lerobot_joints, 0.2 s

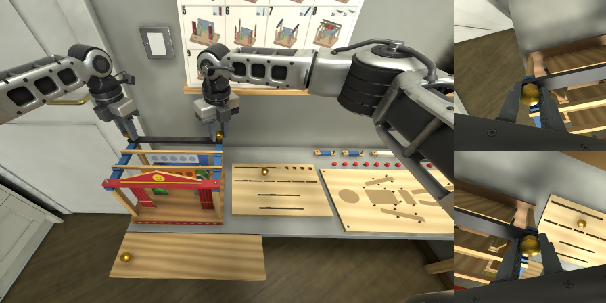R joints 90 11 -96 69 -88 85 -147, 518 -32 241, 0 0 -100, 41 -91 0, 26. L joints 83 35 -83 69 83 -91 -1, 554 236 241, 0 0 -100, -57 -83 -1, 26. Torso joints 483. Base. Head -7 47. Camera 119 -10 596, 68 -8 -73, -12 -99 0
{"right_j1.pos": 90.1, "right_j2.pos": 11.5, "right_j3.pos": -95.6, "right_j4.pos": 68.7, "right_j5.pos": -87.9, "right_j6.pos": 84.9, "right_j7.pos": -146.9, "right_grip.pos": 23, "left_j1.pos": 82.8, "left_j2.pos": 35.2, "left_j3.pos": -82.5, "left_j4.pos": 69.2, "left_j5.pos": 83.1, "left_j6.pos": -91.0, "left_j7.pos": -0.9, "left_grip.pos": 23, "t1.pos": 482.9, "forward.pos": 0.0, "left.pos": 0.0, "turn_left.pos": 0.0, "pan.pos": -6.9, "tilt.pos": 47.1}

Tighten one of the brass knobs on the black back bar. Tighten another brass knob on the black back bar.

{"right_j1.pos": 90.4, "right_j2.pos": 11.5, "right_j3.pos": -96.2, "right_j4.pos": 68.8, "right_j5.pos": -87.3, "right_j6.pos": 84.5, "right_j7.pos": -120.5, "right_grip.pos": 17, "left_j1.pos": 82.9, "left_j2.pos": 34.9, "left_j3.pos": -82.6, "left_j4.pos": 68.7, "left_j5.pos": 83.2, "left_j6.pos": -91.3, "left_j7.pos": -27.6, "left_grip.pos": 17, "t1.pos": 482.9, "forward.pos": -0.1, "left.pos": 0.1, "turn_left.pos": 0.0, "pan.pos": -7.0, "tilt.pos": 47.1}
